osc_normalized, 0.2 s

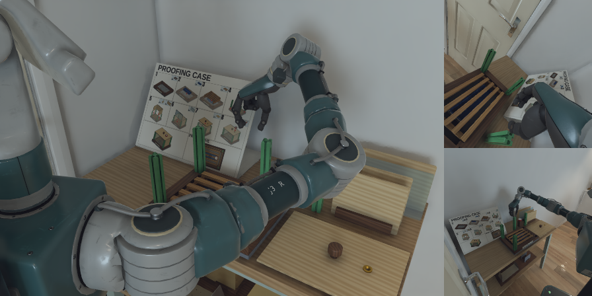R 624 -220 226, 0 2 -100, 23 97 2, 35, tips 15 22 125, 24 72 126, 7 72 126, -10 40 66, -21 39 59. Base. Camera -279 -318 662, 86 17 -49, 19 -98 -1

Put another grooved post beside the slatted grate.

[0.080, -0.152, -0.050, 0.003, 0.004, 0.034, 0.26, 0.000, 0.000, 0.000, 0.000, 0.000, 0.000, 0.000, 0.000, 0.000, 0.000, 0.000, 0.000, 0.000, 0.000, 0.000, 0.000, 0.000, 0.000]
